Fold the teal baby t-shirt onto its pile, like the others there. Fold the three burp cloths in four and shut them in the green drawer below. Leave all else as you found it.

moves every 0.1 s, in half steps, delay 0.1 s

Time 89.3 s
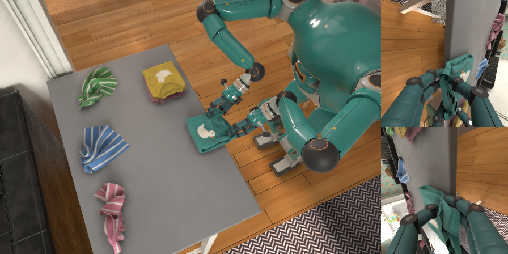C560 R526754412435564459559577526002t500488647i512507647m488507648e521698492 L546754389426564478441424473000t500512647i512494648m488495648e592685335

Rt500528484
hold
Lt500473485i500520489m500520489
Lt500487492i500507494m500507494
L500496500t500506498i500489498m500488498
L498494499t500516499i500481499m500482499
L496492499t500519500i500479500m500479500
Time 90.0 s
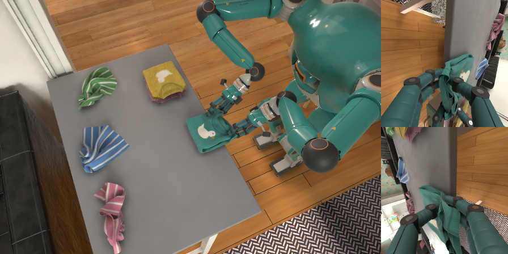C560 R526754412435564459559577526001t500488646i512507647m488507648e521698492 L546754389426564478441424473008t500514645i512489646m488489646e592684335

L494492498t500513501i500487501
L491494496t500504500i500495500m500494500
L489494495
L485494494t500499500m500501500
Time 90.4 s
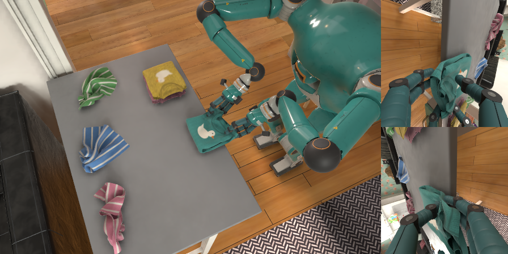C560 R526754412435564459559577526001t500488646i512507647m488507648e521698492 L544752388427564478441424473040t500529645i512473646m488472646e593683334

L480494491
L474496487
L476498489e505492495
L478498490e501490502
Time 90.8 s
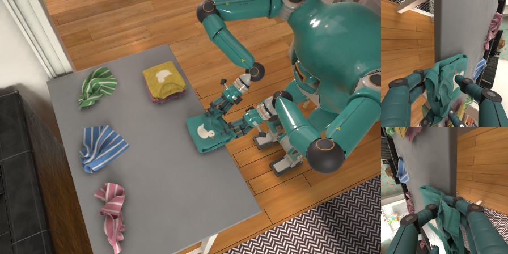C560 R526754412435564459559577526001t500488646i512507647m488507648e521698492 L539751386426564478441424473038t500528645i512473646m488473646e594682333

L481498493
L485500494
L491502496
L495500497
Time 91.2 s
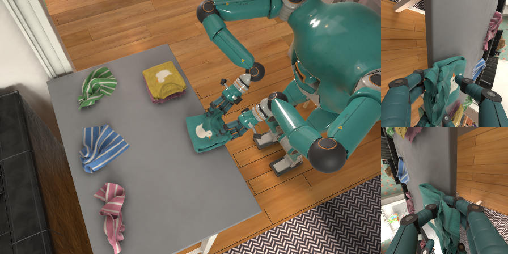C560 R526754412435564459559577526001t500488646i512506647m488507648e521698492 L536751385427564478441424473038t500528645i512473646m488473646e594681333

hold
hold
hold
L502502501t500495500i500504500m500504500
L501504502
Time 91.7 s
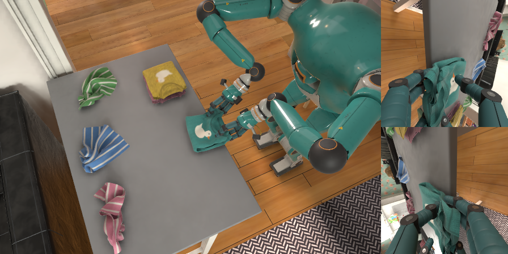C560 R526754412435564460559577526001t500488646i512506647m488507648e521698492 L536751385426564478441424473036t500527645i512473646m488474646e595681333

L503506503t500495500i500504500m500504500
L504506501t500495500i500504500m500504500
L504506501t500496500i500504500m500504500
L504504501t500496500i500504500m500504500
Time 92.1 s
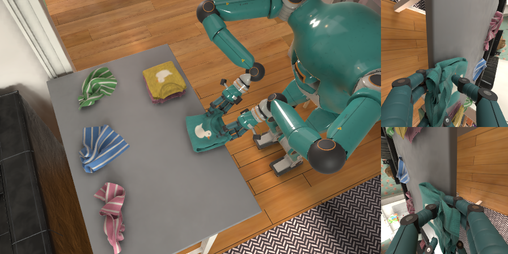C560 R526754412435564460559577526001t500488646i512506647m488507648e521698492 L536752385426564478441424473025t500520645i512478646m488479646e594682333

L504504501t500496500i500504500m500504500
L504504501t500496500i500504500m500504500
L504506501t500496500i500504500m500504500
L503506503t500496500i500504500m500504500
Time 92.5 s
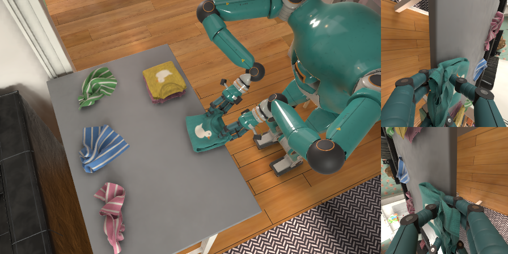C560 R526754412435564460559577526001t500488646i512506647m488507648e521698492 L537753385426564478441424473016t500516645i512483646m488483646e594683333

L503504503t500496500i500504500m500504500
L504504501t500495500i500504500m500504500
L502504501t500495500i500505500m500504500
L502504501t500495500i500505500m500505500
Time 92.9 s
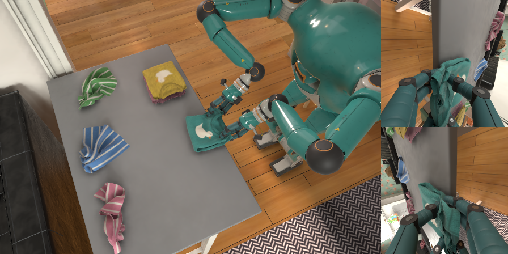C560 R526754412435564460559577526001t500488646i512506647m488507648e521698492 L538754386426564478441424473007t500511646i512487647m488487647e594684333

Lt500494500i500505500m500505500
Lt500494500i500506500m500505500
Lt500498499i500507500m500506500
Li500508499m500507499
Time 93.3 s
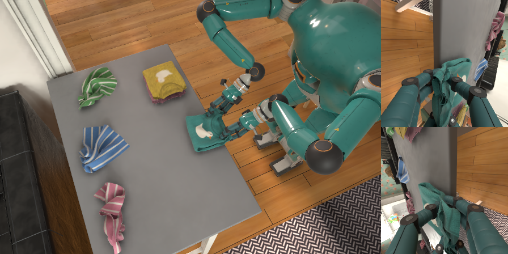C560 R526754412435564459559577526001t500488646i512506647m488507648e521698492 L538755386426564478441424473005t500511648i512489648m488490648e594684333

Li500510498m500508499
Li500510498m500508499
Lt500494498i500505498m500504498
Lt500483493i500511495m500510495
Lt500474487i500518490m500517491
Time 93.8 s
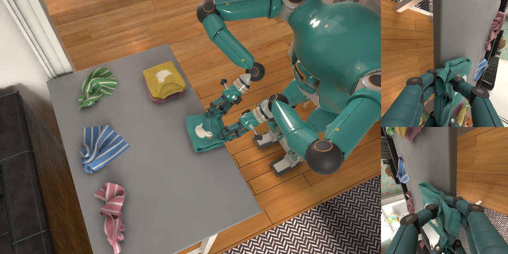C560 R526754412435564460559577526001t500488646i512506647m488507648e521698492 L538755386426564478441424473002t500513647i512493648m488494648e594684333

L498500499t500469482i500523487m500522488
hold
Lt500470483
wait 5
R496490499 L498490499
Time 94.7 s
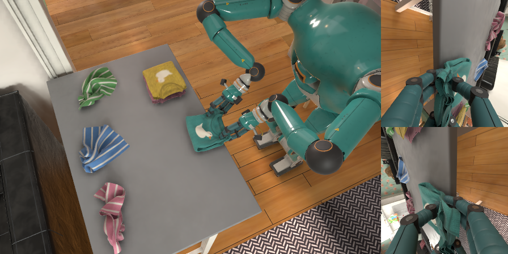C560 R526754412435564459559577526001t500488646i512506647m488507648e521698492 L538754386426564478441424473001t500512647i512494648m488494647e594684333

R493480496 L495478497
R489466493 L491464496e509468496
R484454492i500479489 L487456494e509460498
R478448490e500482506 L481448493e513460497
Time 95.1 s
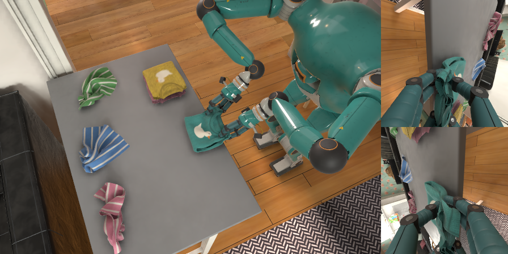C560 R524747410435564459559577526001t500488646i512506647m488507648e520693493 L536747385426564478441424473001t500512647i512494647m488494647e595678333

R476448489e500466508 L480448491e518464496
R472444488e502450509 L475444491e517462498
R473448487501500498500 L476448489501500498500e518464496
R470450488501500496500 L474450489e518466496
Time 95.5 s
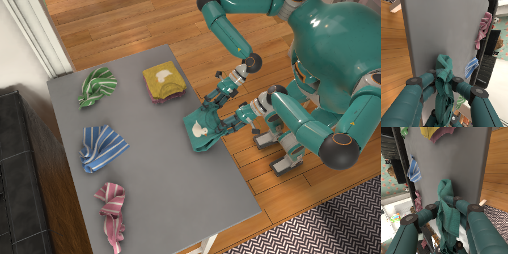C560 R518735407435565460560576527001t500488646i512506647m488507648e520685495 L530735383427565479440424473001t500512647i512494648m488494647e599670332

R469450486 L470448488501500498500
R469450486501500498500 L471450486501500498500
R469450486503500497500 L469452486501500496500
R467450485 L469452486503500497500
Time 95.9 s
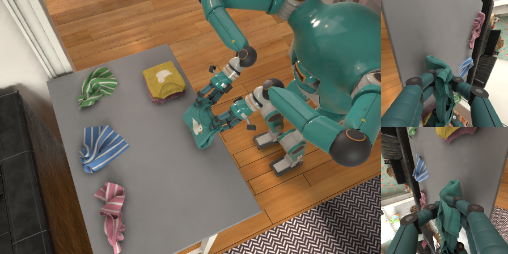C560 R512726405437566460561574527001t500488646i512506647m488507648e521679497 L525726380428566479439425473001t500512647i512494648m488494647e602664332

R467452485501500496500 L469450486503500497500e511472505
R470456488502500494500 L472454488503500495500
R474460489502500494500 L474460489502500494500
R479472492503500497500 L480472491501500496500
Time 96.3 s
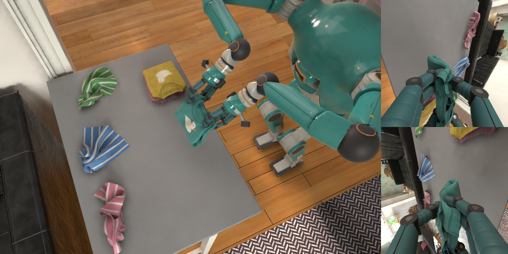C560 R505715402439569461564572528001t500488646i512506647m488507648e522674497 L518715377431570480436429471001t500512647i512494648m488494647e604659332

R487480494501500496500 L487482494
R495490497501500498500
L498496499500500500500
L500500500
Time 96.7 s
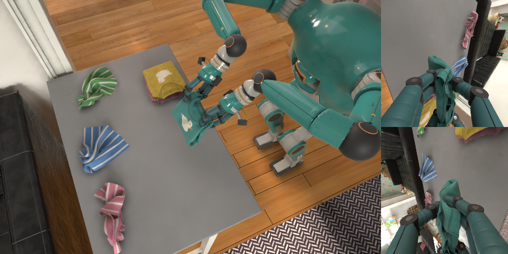C560 R504713401440570462565571529001t500488646i512506647m488507648e522673496 L517713376431570481436429471001t500512647i512494648m488494647e604659333

hold
hold
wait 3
B501500499
B507497492
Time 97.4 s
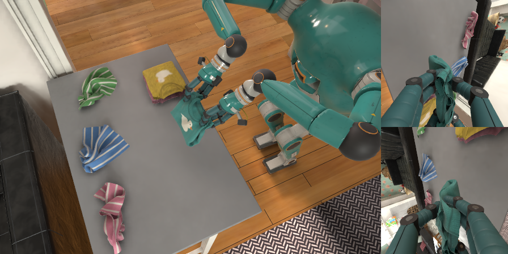C560 R504713401440570462564571529001t500488646i512506647m488507648e522673496 L517714377431570481436429471001t500512647i512494648m488494647e604659333

B519490478
L496502501501500498500 B532482461
B542476447
R493504502 B547472440
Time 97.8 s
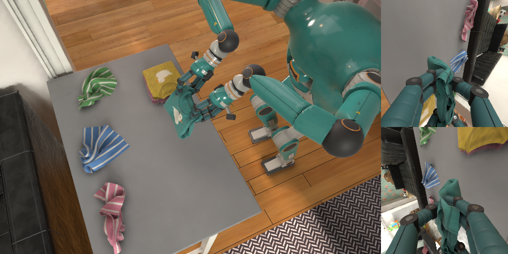C560 R485714418436570468567571522001t500488646i512506647m488507648e513673511 L496714392430570488433429478000t500512647i512494648m488494647e578659339

B548472439
B545474444
B537479455
B525486468
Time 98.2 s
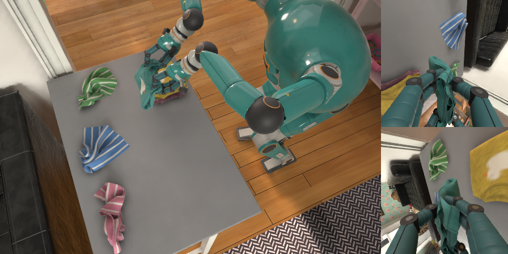C560 R458714449432570479570571511001t500489646i512506647m488507648e502673535 L465714422429571500430430489000t500511647i512494648m488494647e538658356

B510494486
hold
hold
hold
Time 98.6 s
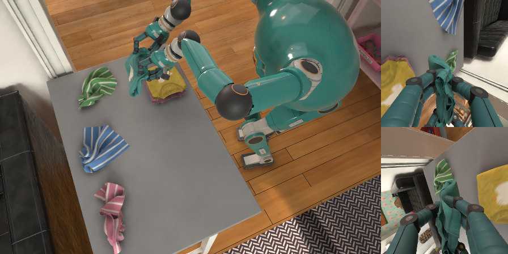C560 R456713454432570480570571509001t500489646i512506647m488507648e501673539 L462713426429570501430429491000t500511647i512494648m488494647e532658359

hold
hold
hold
hold
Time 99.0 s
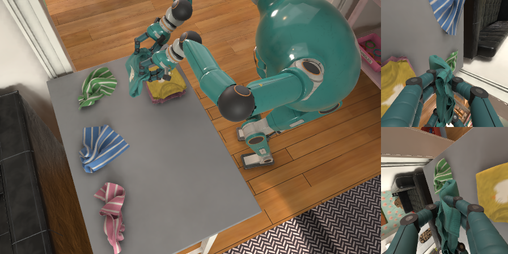C560 R456714454432570481570571509001t500489646i512506647m488507648e501673539 L462713426429570501430429491000t500511647i512494648m488494647e532658359

R503500503500506500500 L499500502500504500500
R509500506500510500500 L498500506500510500500
R516500510500518500500 L498500508500518500500
R521500514500524500500 L497500512500524500500
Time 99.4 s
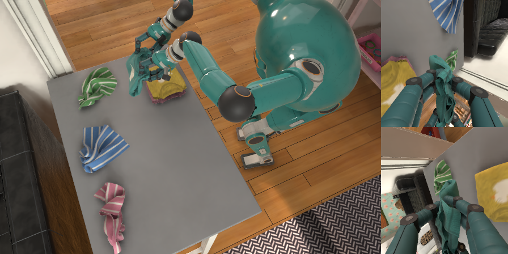C560 R457714455431570484571571505001t500489646i512506647m488507648e501672538 L462713427429570505429429495000t500511647i512494648m488494647e533659357

R523498514500528500500 L498500514500528500500
R525498515500528500500 L498502514500530500500
R527500513500528500500 L498500514500530500500
R527500513500530500500 L498500516500528500500e509500488
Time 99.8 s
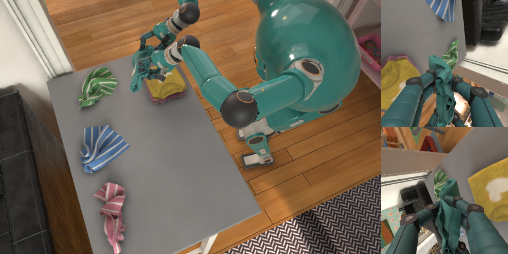C560 R462714458429570498570571491001t500489646i512506647m488507648e500671533 L461714430432570519430429509000t500511647i512494648m488494647e535661354

R526500513500530500500 L499500518500528500500
R526500513500528500500e501480473 L499500518501528498500
R526500511501528498500e505466472 L499500518501528498500
R526500511501528498500e508462471 L501500519501528498500
